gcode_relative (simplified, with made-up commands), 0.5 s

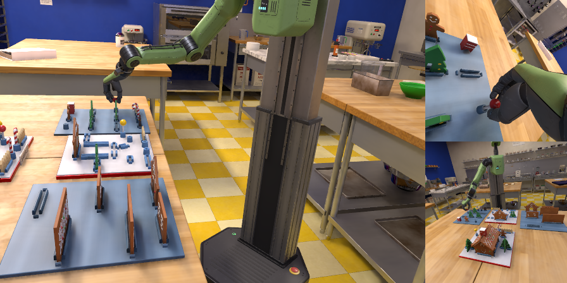R 402 -518 64, -20 -5 -98, 26 -96 0, 18, tips 15 31 125, 24 64 125, 6 63 126, -10 40 66. Base. Camera 1191 747 471, -69 -62 -36, -69 72 8

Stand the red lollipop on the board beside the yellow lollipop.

G91 G1 X0.0 Y0.0 Z0.0 A0.0 B0.0 C0.0 S0.4
M100 (thumb) 1.0 8.3 -3.0
M100 (index) -0.7 -2.9 -0.6
M100 (middle) 0.0 -4.3 -2.2
M100 (ring) 0.0 1.0 -1.3
